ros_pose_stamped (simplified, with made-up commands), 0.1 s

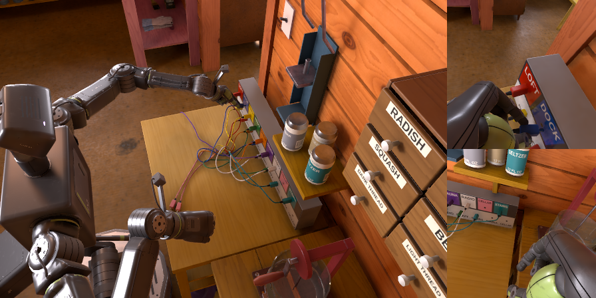R 395 -214 255, 9 36 -93, 97 -24 0, 12, tips 15 28 125, 15 65 125, 6 44 74, -10 41 66, -22 39 59. L 687 337 104, 66 -33 -67, -12 -93 34, 2, tips 11 -34 125, 16 -57 126, 7 -45 63, -10 -44 56, -22 -42 51. Base. Camera 321 -651 1125, 19 59 -78, 96 -29 1
right_pose: {position: {x: 0.3946, y: -0.2136, z: 0.2547}, orientation: {x: -0.772, y: -0.607, z: -0.150, w: 0.118}}
right_gripper: {position: 0.0117}
right_thumb: {thumb_x: 0.0151, thumb_y: 0.0278, thumb_z: 0.1245}
right_index: {index_x: 0.0152, index_y: 0.0651, index_z: 0.1252}
right_middle: {middle_x: 0.0060, middle_y: 0.0440, middle_z: 0.0743}
right_ring: {ring_x: -0.0101, ring_y: 0.0405, ring_z: 0.0660}
right_little: {little_x: -0.0217, little_y: 0.0394, little_z: 0.0593}
left_pose: {position: {x: 0.6869, y: 0.3367, z: 0.1036}, orientation: {x: 0.915, y: 0.006, z: 0.359, w: 0.185}}
left_gripper: {position: 0.0016}
left_thumb: {thumb_x: 0.0110, thumb_y: -0.0344, thumb_z: 0.1248}
left_index: {index_x: 0.0158, index_y: -0.0572, index_z: 0.1260}
left_middle: {middle_x: 0.0067, middle_y: -0.0449, middle_z: 0.0630}
left_ring: {ring_x: -0.0100, ring_y: -0.0435, ring_z: 0.0558}
left_little: {little_x: -0.0223, little_y: -0.0420, little_z: 0.0512}
base: {forward: 0.0000, left: 0.0000, turn_left: 0.000}

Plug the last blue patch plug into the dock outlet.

right_pose: {position: {x: 0.3949, y: -0.2135, z: 0.2546}, orientation: {x: -0.772, y: -0.607, z: -0.150, w: 0.118}}
right_gripper: {position: 0.0119}
right_thumb: {thumb_x: 0.0149, thumb_y: 0.0273, thumb_z: 0.1245}
right_index: {index_x: 0.0145, index_y: 0.0661, index_z: 0.1253}
right_middle: {middle_x: 0.0060, middle_y: 0.0439, middle_z: 0.0742}
right_ring: {ring_x: -0.0101, ring_y: 0.0405, ring_z: 0.0661}
right_little: {little_x: -0.0214, little_y: 0.0394, little_z: 0.0594}
left_pose: {position: {x: 0.6861, y: 0.3366, z: 0.1040}, orientation: {x: 0.915, y: 0.005, z: 0.359, w: 0.184}}
left_gripper: {position: 0.0000}
left_thumb: {thumb_x: 0.0194, thumb_y: -0.0662, thumb_z: 0.1110}
left_index: {index_x: 0.0226, index_y: -0.0251, index_z: 0.1092}
left_ring: {ring_x: -0.0104, ring_y: -0.0428, ring_z: 0.0557}
left_little: {little_x: -0.0220, little_y: -0.0420, little_z: 0.0514}
base: {forward: 0.0001, left: -0.0001, turn_left: 0.000}
